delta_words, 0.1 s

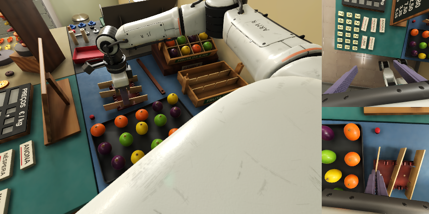R -145 473 403, 0 100 0, -33 0 94, 3. L -381 232 -23, 0 100 0, 74 0 67, 128. Base. Head -42 52. Camera 511, 0 79 62, 100 0 0

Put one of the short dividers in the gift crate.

R right 0 close 3 L right 0 E501500
